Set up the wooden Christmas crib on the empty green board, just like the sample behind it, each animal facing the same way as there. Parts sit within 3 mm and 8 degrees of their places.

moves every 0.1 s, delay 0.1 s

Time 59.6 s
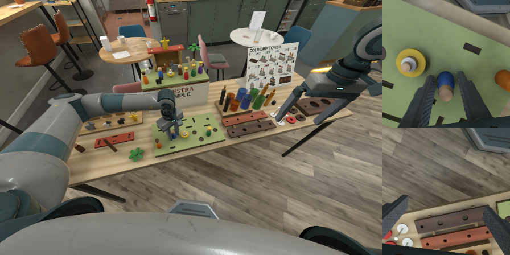C553 R599595326500600500401500511128e658549269 L475656348500600500430500428039e392584331

L500481499
L499465500
L496448501500499500500
L487442502
R499499499 L471446505500497500500
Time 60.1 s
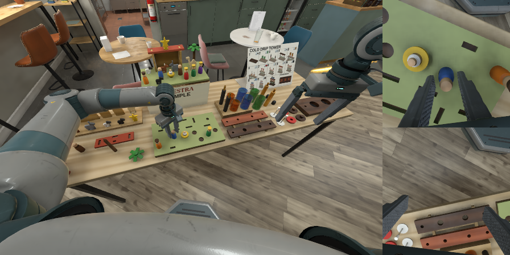C553 R599595326500600500401500511128e658549269 L474644348500600500430500428039e390576332

L454459509500496500506
L439475512500495500500
L432488514500495500500
L429497514500494500500
L429501512500494501500e454489462
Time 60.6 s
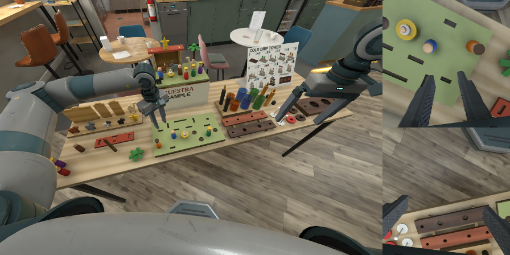C553 R599595326500600500401500511128e658549269 L455631353501600500435501424039e372569322

L428503508500494501500
L427503504500495501500
L427503499500495500500
L427503495500495500500
L428503490500494500500
